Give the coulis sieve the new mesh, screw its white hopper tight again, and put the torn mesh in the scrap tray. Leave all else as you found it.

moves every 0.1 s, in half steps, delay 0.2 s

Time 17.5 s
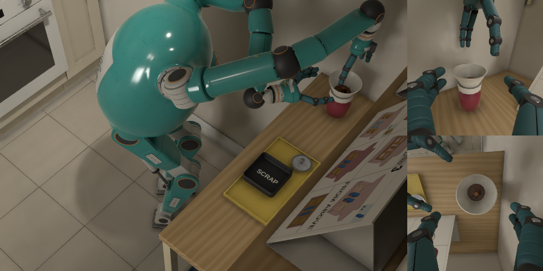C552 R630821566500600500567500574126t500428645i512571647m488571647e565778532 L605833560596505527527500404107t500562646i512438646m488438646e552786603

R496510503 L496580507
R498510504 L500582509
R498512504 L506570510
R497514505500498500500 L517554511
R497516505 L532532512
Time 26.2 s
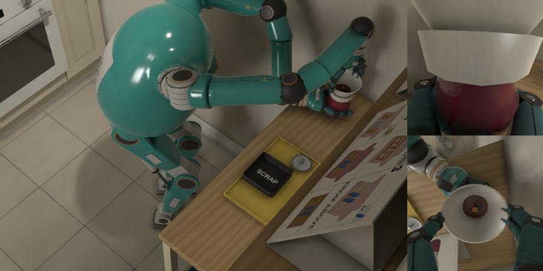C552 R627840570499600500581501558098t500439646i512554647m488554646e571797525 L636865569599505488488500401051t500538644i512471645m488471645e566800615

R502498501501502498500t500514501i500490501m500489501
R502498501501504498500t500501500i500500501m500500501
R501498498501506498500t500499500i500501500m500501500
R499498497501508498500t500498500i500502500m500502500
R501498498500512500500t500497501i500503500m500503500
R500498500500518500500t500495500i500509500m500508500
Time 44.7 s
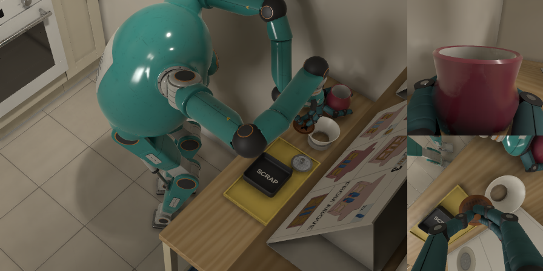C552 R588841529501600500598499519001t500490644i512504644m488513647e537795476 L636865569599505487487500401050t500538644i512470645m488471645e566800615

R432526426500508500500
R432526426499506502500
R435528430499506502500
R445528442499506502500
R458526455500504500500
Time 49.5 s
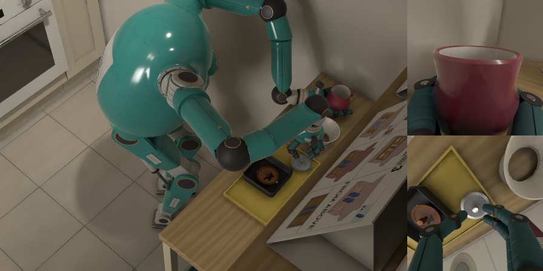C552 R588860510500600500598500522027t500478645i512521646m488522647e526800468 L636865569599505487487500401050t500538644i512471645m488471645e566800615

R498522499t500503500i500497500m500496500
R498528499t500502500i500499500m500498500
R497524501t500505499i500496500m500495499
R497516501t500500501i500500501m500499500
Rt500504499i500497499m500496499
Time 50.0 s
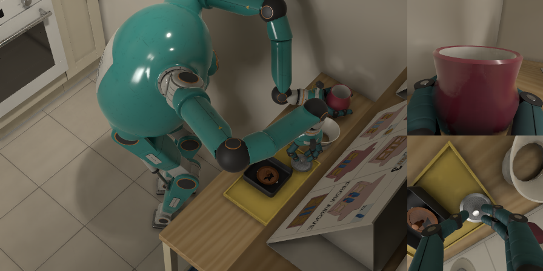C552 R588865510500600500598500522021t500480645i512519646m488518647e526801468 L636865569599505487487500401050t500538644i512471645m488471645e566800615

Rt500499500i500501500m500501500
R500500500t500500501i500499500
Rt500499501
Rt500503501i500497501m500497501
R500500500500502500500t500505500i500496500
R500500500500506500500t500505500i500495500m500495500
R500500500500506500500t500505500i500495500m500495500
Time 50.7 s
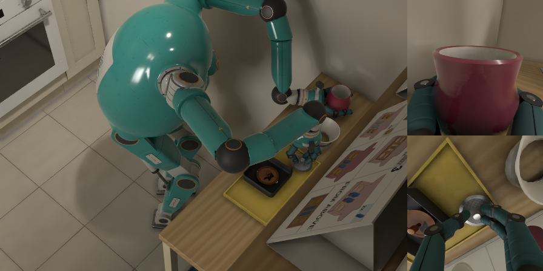C552 R588867510500600500598500522017t500483646i512517647m488517646e526802468 L636865569599505487487500401050t500538644i512471645m488471645e566800615

R500500500500506500500t500503499i500498499m500497499
R500500500500506500500t500506497i500496498m500495498
R500500500500506500500
R500500500500504500500m500495498
R500500500500504500500i500498500m500494498
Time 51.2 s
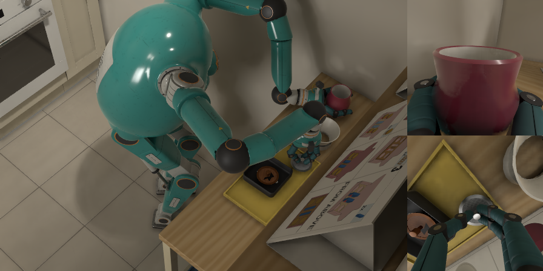C552 R588867510500600500599500516005t500489645i512510645m488512647e526802468 L636865569599505487487500401050t500538644i512471645m488471645e566800615

R500492500500502500500t500504499
R500482500500498500500
R502466501500494500500m500493498
R504454505500492500500t500505498i500499499
R510444514500490500500i500498499m500492497
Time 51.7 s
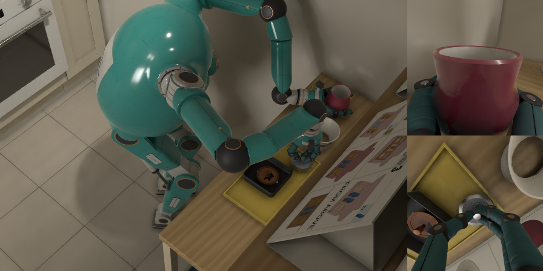C552 R588865510500600500599500515004t500490645i512508645m488512647e526801468 L636865569599505487487500401050t500538644i512471645m488471645e566800615

R520438526500488500500t500506498
R531442545500488500500e546484529
R539450563500492500500m500492497
R546458576500494500500m500491497
R551464580
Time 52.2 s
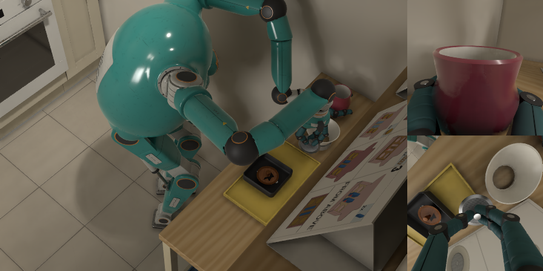C552 R593849518500600500597500525002t500490645i512507645m488512647e532798472 L636865569599505487487500401050t500538644i512471645m488471645e566800615

R553466584500498500500
R554466587
R554468587
R554468587500498500500e555480585
R554470587
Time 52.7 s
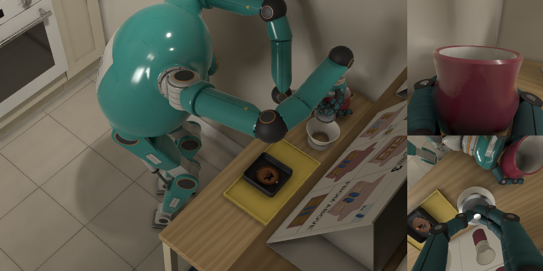C552 R608839541499600500596501528002t500490645i512507645m488512647e553796489 L636865569599505487487500401050t500538644i512471645m488471645e566800615

R552474586
R550490578
R544504571499498497500
R533524553
R524538537
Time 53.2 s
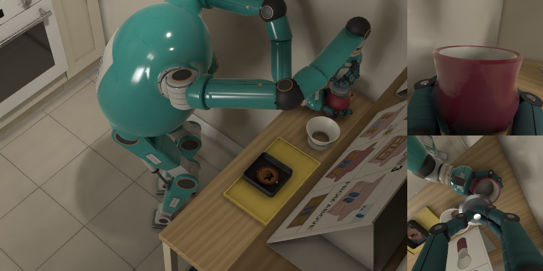C552 R621833562499600500596501528002t500490645i512507645m488512647e567792515 L636865569599505488487500401050t500538644i512471645m488471645e566800615

R513542518
R505534507
R502524501
R500512500
R500504500
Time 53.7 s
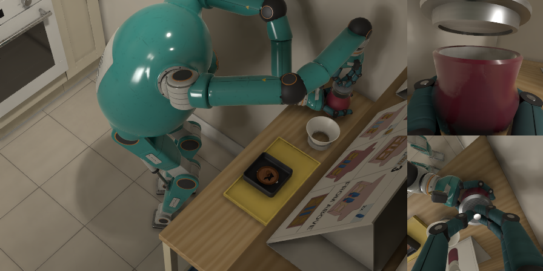C552 R627842571500600500596500529002t500490645i512507645m488512647e570797524 L636865569599505487487500401050t500538644i512471645m488471645e566800615

hold
hold
R497500494512500495500
R496502491523500491500
R496502491520500497500
R499504497513500500500
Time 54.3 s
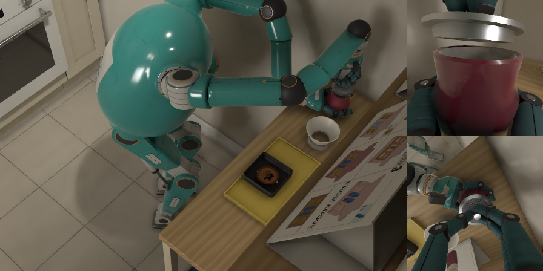C552 R626843571502600503596497529002t500490645i512507645m488512647e570798521 L636865569599505487487500401050t500538644i512471645m488471645e566800615

R502506501
R500506500502500501500
R499504497
R501502494
R502502496496500500500
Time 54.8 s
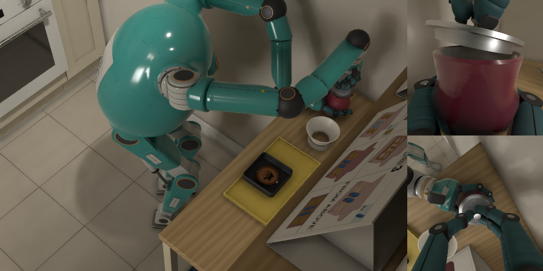C552 R626845570503599514596493529002t500490645i512507645m488512647e568801514 L636865569599505487487500401050t500538644i512471645m488471645e566800615

R499504502490500497500
R499506506486500497500
R500506504484502496500
R499504506486502497500
R499504506488500498500
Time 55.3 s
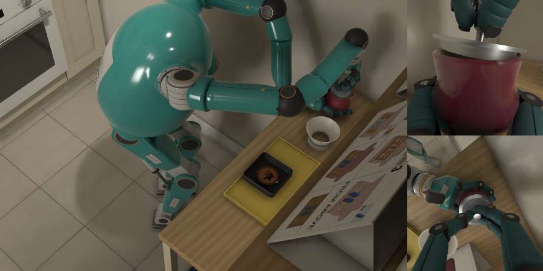C552 R626846570504599509595493529002t500490645i512507645m488512647e569800516 L636865569599505487487500401050t500538644i512471645m488471645e566800615

R500504504492500498500
R499504502
hold
hold
hold
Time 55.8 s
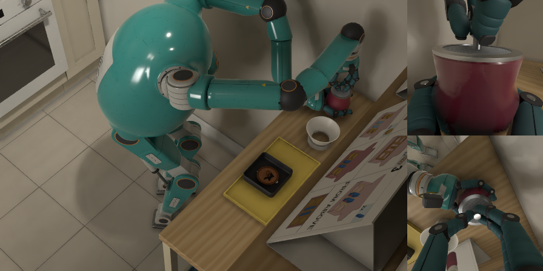C552 R626847571506600498596494529002t500490645i512507645m488512647e570799519 L636865569599505488487500401050t500538644i512471645m488471645e566800615

R500500500500502500500t500502499i500500501m500495498
R500500500500504500500t500501500i500499500m500499500
R500500500500506500500t500498500i500502500m500502500
R500498500t500497500i500503500m500503500
R500488500501500503500t500496500i500505500m500504500
R502474501503496508500t500492500i500510501m500508500
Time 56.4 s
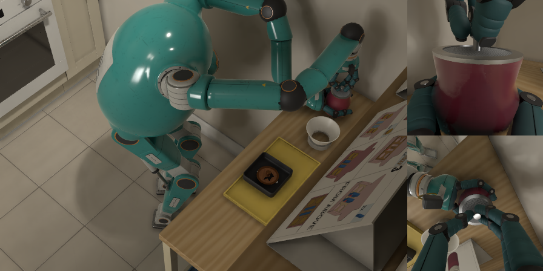C552 R626847571506600498596494527004t500489645i512507645m488513647e570799519 L636865569599505487487500401050t500538644i512471645m488471645e566800615

R502468501503494508500t500488500i500514501m500510499
R500470500503496508500i500512501
R501482498t500493500
R500494500i500504501m500502500
hold
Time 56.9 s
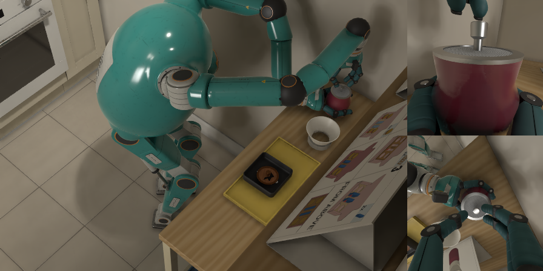C552 R626841571501600500596499528028t500477645i512521646m488523647e570797523 L636865569599505488487500401050t500538644i512471645m488471645e566800615

hold
R500494500t500496500i500505500m500504500
R497486496t500487500i500513500m500513500
R493478487t500480500i500520500m500521500
R488474476t500475500i500525500m500525500
R479478462t500473500i500527500m500526500
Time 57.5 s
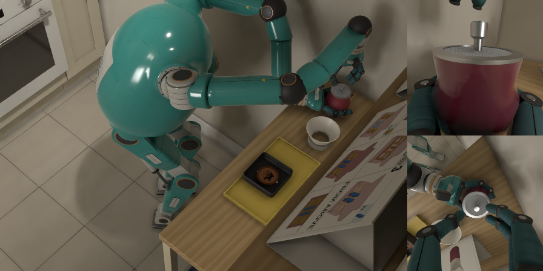C552 R626839570500600500596500529043t500469645i512529647m488529647e570795523 L636865569599505487487500401050t500538644i512471645m488471645e566800615

R474486450t500476500i500526499m500526499
R470500441t500485500m500518499
R466512435t500492499i500509499
R464520434t500495500m500503500e468502431
R466522435
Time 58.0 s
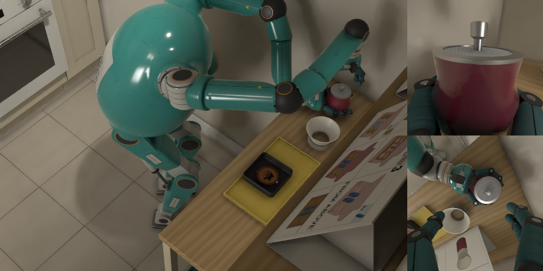C552 R620834559500600500596500528117t500433646i512567647m488567647e565794511 L636865569599505487487500401050t500538644i512471645m488471645e566800615

R467526438t500499500
R468530440
R474534450
R481538463
R487538477
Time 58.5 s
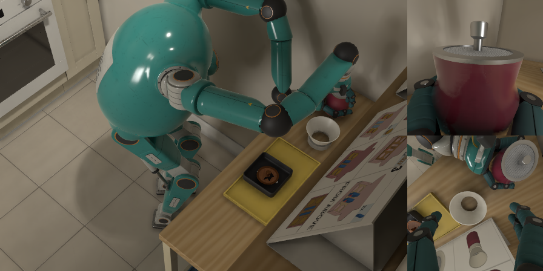C552 R610841541500600500596500529124t500429646i512570646m488570647e555796492 L636865569599505487487500401050t500538644i512471645m488471645e566800615

R493532487
R498526495
R501516498
R502508501
hold
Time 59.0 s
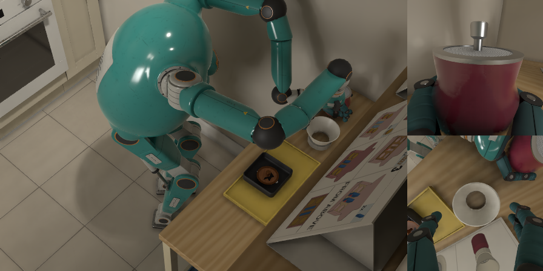C552 R607850535500600500596500529124t500429646i512570646m488570647e551800486 L636865569599505487487500401050t500538644i512471645m488471645e566800615

hold
hold
R500508500
R500520500
R502536501
R501544503
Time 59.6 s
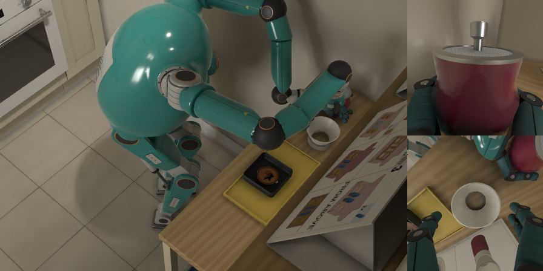C552 R607852536500600500596500529124t500429646i512570646m488570647e552801486 L636865569599505487487500401050t500538644i512471645m488471645e566800615

R502538501
R500526500
R500514500
hold
hold
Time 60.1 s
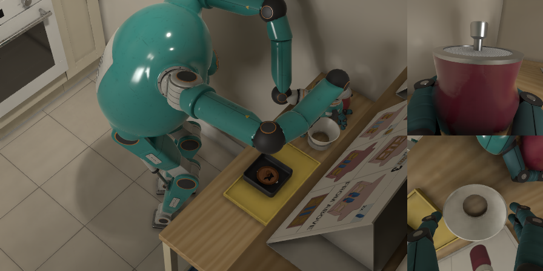C552 R607861536500600500596500529124t500429646i512570646m488570647e552805485 L636865569599505487487500401050t500538644i512471645m488471645e566800615

R500500500500502500500t500504500i500495500m500496500
R500500500500504500500t500512500i500488500m500488500
R500500500500504500500i500488500m500488500
R500500500500506500500t500509500i500488500m500489500
R500500500500506500500t500506500i500488500m500489500
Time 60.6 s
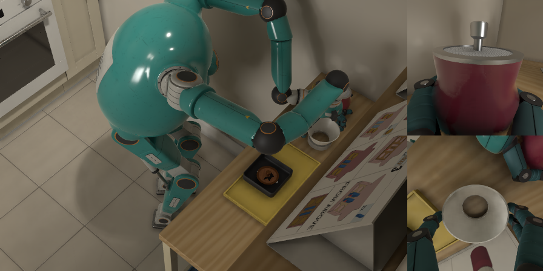C552 R607862536500600500596500527113t500434646i512564647m488565647e552805485 L636865569599505487487500401050t500538644i512471645m488471645e566800615

R500500500500506500500t500499501i500498501m500497501
R500498500500506500500t500511503i500492502m500491502
Rt500524503i500485502m500484502
R500492500t500527502i500482501m500482501
R500484500500496500500t500530499i500479499m500478499
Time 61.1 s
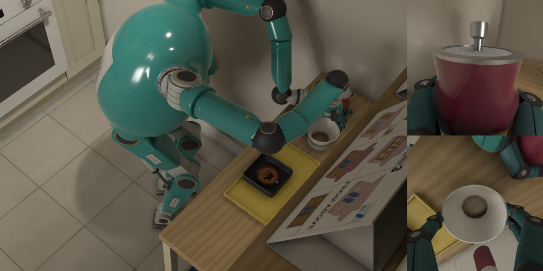C552 R607861536500600500598500522100t500438646i512555647m488556647e552805485 L636865569599505487487500401050t500538644i512471645m488471645e566800615

R500468500500492500500
R501454503500488500500t500528500m500478500e498476504
R504440509500486500500t500527500
R508434515498486499500
R517430529500486500500
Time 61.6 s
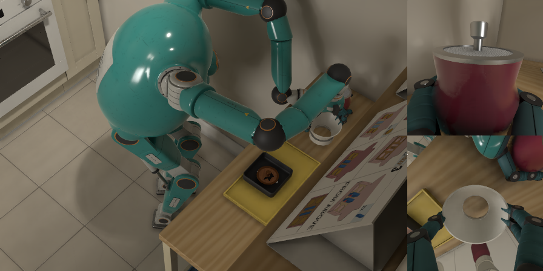C552 R607853536500600500596500528097t500440646i512553646m488555646e552802486 L636865569599505487487500401050t500538644i512471645m488471645e566800615

R523430543500488500500
R529432556500488500500
R534436565500490500500
R536442569500490500500
R539452572498488499500
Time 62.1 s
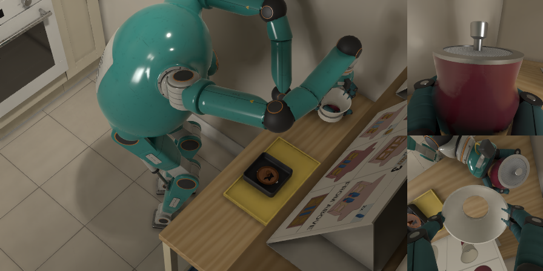C552 R614834547500600500592500540097t500440646i512553646m488555646e558795497 L636865569599505487487500401050t500538644i512471645m488471645e566800615

R538472574498486499500
R535492570500486500500
R530514554500488500500
R521530538501490498500
R512536520501494498500
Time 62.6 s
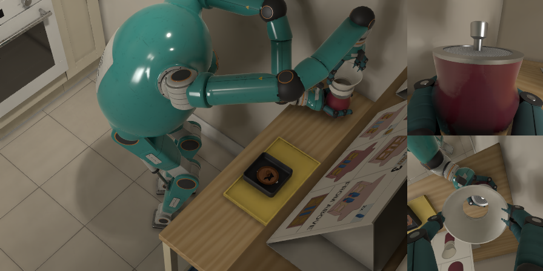C552 R623826565499600500587501549097t500440646i512553646m488555646e568790521 L636865569599505488487500401050t500538644i512471645m488471645e566800615

R505532507501496498500
R501524503
R500514500500498500500
R500506500
R500502500
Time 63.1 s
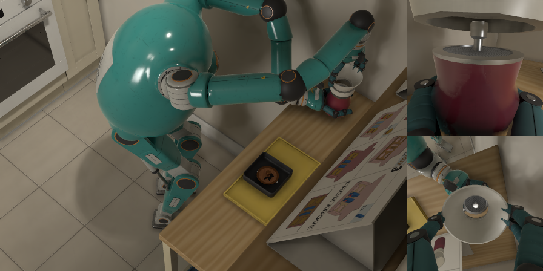C552 R626834571500600500584500555097t500440646i512553646m488555646e570794525 L636865569599505487487500401050t500538644i512471645m488471645e566800615

hold
hold
R501500503499500502500
R503502504
R503506504499500502500
R502508501
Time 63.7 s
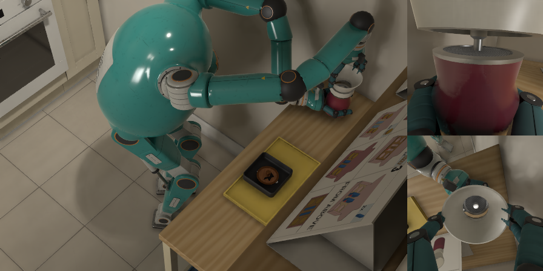C552 R626835571499600500584501555097t500440646i512553646m488555646e570794525 L636865569599505487487500401050t500538644i512471645m488471645e566800615

R500510500
R500510500
R500510500
R500510500
R500510500
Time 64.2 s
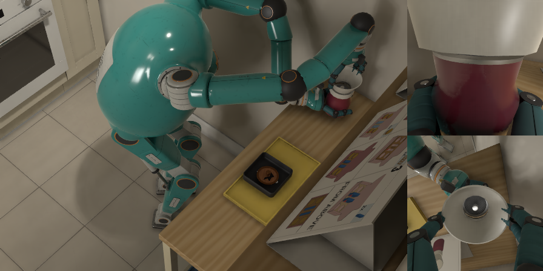C552 R627837571498600499584502555097t500440646i512553646m488555646e571796526 L636865569599505487487500401050t500538644i512471645m488471645e566800615

R501510498
hold
R499502502
hold
hold
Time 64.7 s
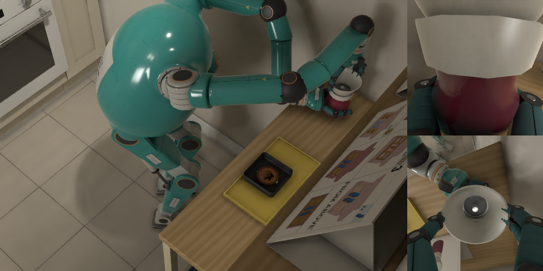C552 R627839571498600499584502555097t500440646i512553646m488555646e571797526 L636865569599505487487500401050t500538644i512471645m488471645e566800615

R500502500501508498500
R500500500502516496500e495492488
R500500500502526496500
R502500501501536498500
R502502501501548498500 L503502499
R500502500499560497500
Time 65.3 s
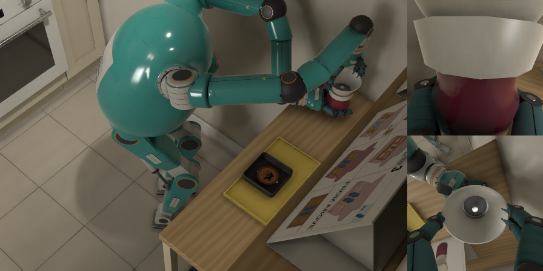C552 R626839571499600500589501545097t500440645i512553646m488555646e570796525 L636865569599505487487500401050t500538644i512471645m488471645e566800615

R500500500499574497500 L502502501499498502500
R502502501501588498500 L502502501499496502500
R500502500501596498500 L502502501502494501500
R498502499501602498500 L502502501502494501500
R498502499501604498500 L502502501499492502500
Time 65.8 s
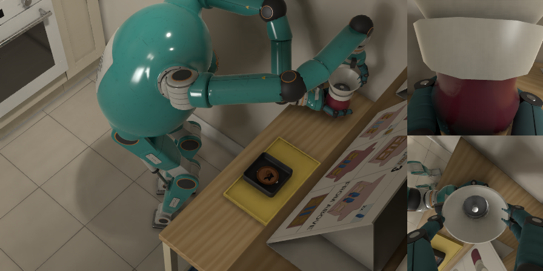C552 R627839571499600500599501484097t500440645i512554646m488555646e570795525 L636865569599505488488500401050t500538644i512471645m488471645e566800615

R500502500500604500500 L503502499499492502500
R498502499498604499500 L503502499501490503500
R498502499498604499500 L503502499501490503500
R498502499500602500500 L503502499500490500500
R498502499499604502500e499490502 L503502499502488501500
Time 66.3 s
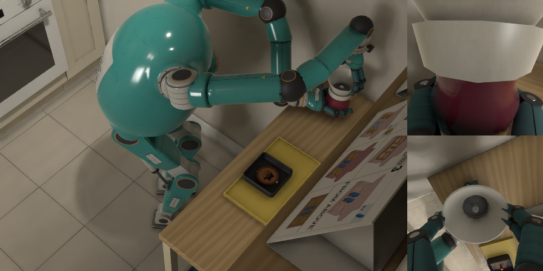C552 R627839571500600501551501414097t500441645i512554646m488555646e570794524 L636865570600505493493500400050t500538644i512471645m488471645e565801614

R497502501499604502500 L501502498501486503500
R497502501497602501500 L501502498501488503500
R496502500497602501500 L502502496502488501500
R496502503499604502500 L501502498502486501500
R496502503499604502500 L501502498502486501500
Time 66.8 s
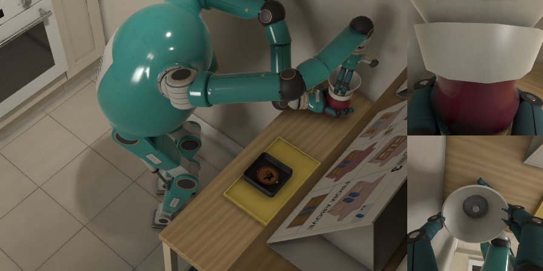C552 R627839571500600500448501414097t500440645i512554646m488555646e569792524 L636865571600505502502499400050t500538644i512471645m488471645e565803613

R495502504499602502500e498486508 L500502496502488501500
R494502503499602502500 L498502495502488501500
R495502504501604503500 L497502496502488501500
R495502504501604503500 L497502496502488501500
R497502505501604503500 L497502496502486501500
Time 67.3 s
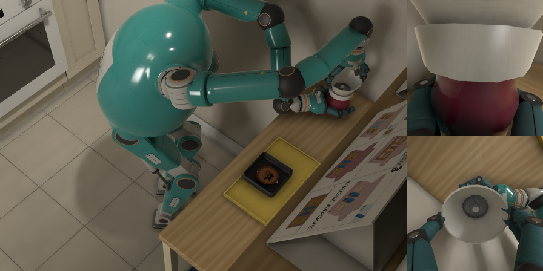C552 R627840570501600500400501496097t500440645i512553646m488554646e568790524 L636865572599505512512499401050t500538644i512471645m488471645e564805611

R497502505501602503500 L497502496502488501500
R497502505501602503500 L496502495502488501500
R497502505504604502500 L496500495500490500500
R497500505504604502500 L496500495500490500500
R498500504502602501500 L496500495502490501500
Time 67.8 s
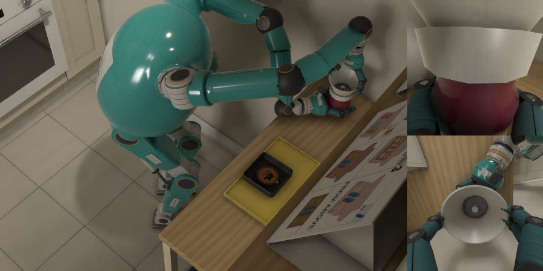C552 R627840570501600499441501581097t500439645i512553646m488554646e568788525 L636865573598505521521500402050t500538644i512471645m488471645e563808609

R500500504502602501500 L497500496500492500500
R500500504504592502500e494488503 L497500496500494500500
R498500504503580499500 L497500496500494500500
R498500504503564499500
R498500504503546499500
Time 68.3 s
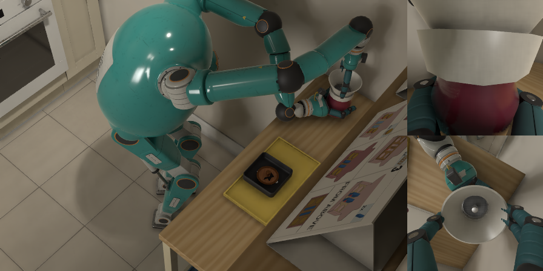C552 R627840570500600499524501597097t500439645i512553646m488554646e567786526 L636865573596505526526500403050t500538644i512471645m488471645e562810608

R501500503503524499500
hold
hold
Rt500521502i500486501m500485501
R499500502503496499500t500507501i500495501m500495501
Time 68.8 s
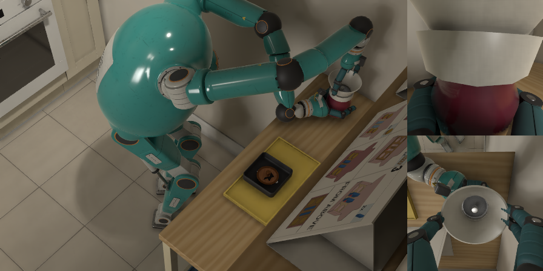C552 R627840571500600499563501578097t500439645i512553646m488554646e567784526 L636865573596505527527500404050t500538644i512471645m488471645e562811608

R499500502503492499500t500499500i500501500m500501500
R499502502501492498500t500498500i500502500m500502500
R499502502500488500500t500498500i500503500m500503500
R499500502500480500500t500497500i500504500m500504500
R500500500501468498500t500493501i500513500m500511500
R501500498501456498500i500511500
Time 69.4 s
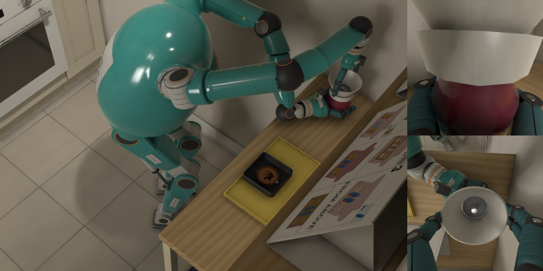C552 R627840571500600499558501581104t500435645i512555646m488557646e567785526 L636865573596505528528500404050t500538644i512471645m488471645e562811607

R501500498500440500500t500496500 L499500497500502500500
R500500500500424500500t500501500m500502500
R500500500500408500500t500503500 L500500500500504500500
R501500498499398502500 L500500500500506500500
R500500500500394500500 L500500500500506500500
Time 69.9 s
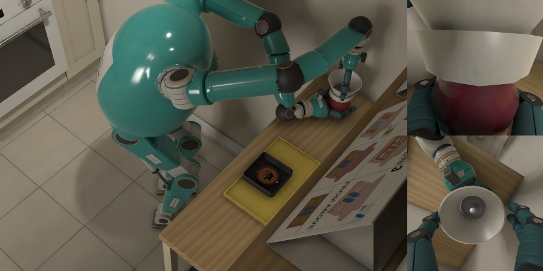C552 R627840571500600500512500599121t500429645i512567646m488568647e567786525 L636865572596505527527500404050t500538644i512471645m488471645e562811607

R501500503500392500500 L500500500500506500500
R500500500500392500500 L501500498500508500500
R500502500500392500500 L501500498499508502500
R500500500500392500500 L501500498499508502500
R500500500498392499500 L501500498500510500500
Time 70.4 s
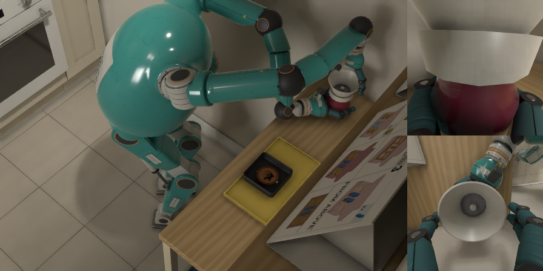C552 R627840571500600500423500564119t500431645i512567646m488568647e568789525 L636865572598505521521500402050t500538644i512471645m488471645e563809609

R500500500498392499500e500502500 L501500498500510500500
R500500500500392500500 L500500500500510500500
R500500500500392500500 L500500500500510500500
R500500500500392500500 L501500498500510500500
R500500500500392500500 L501500498500510500500
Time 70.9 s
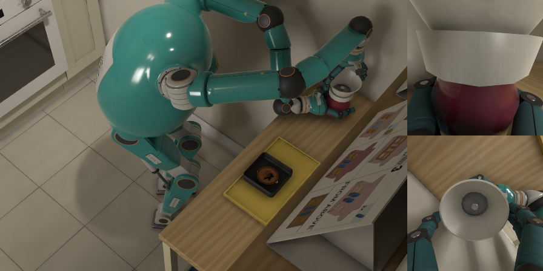C552 R627840571500600500406500466119t500431645i512567646m488568647e569791525 L636865571599505512512500401050t500538644i512471645m488471645e564806611

R500500500500392500500 L501502498499510502500
R500500500500392500500 L501500498499510502500e498488499
R500500500500392500500 L499500497500510500500
R500500500500394500500 L499500497500510500500
R500502500500394500500 L501502498500510500500
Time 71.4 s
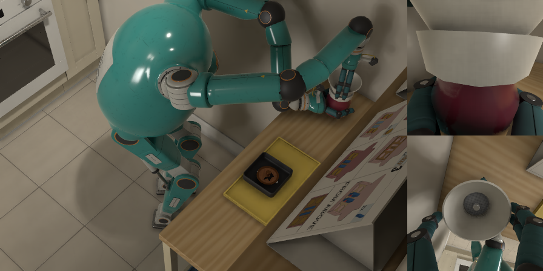C552 R627840571500600500481500402119t500431645i512567646m488568647e570793524 L636865571600505503503500400050t500538644i512471645m488471645e564803612

R500500500500392500500 L501500498500508500500
R501500498500392500500 L500500500499508502500
R503500499500392500500 L500500500500508500500
R500500500500392500500 L501500498500508500500
R500500500500392500500 L501500498500508500500
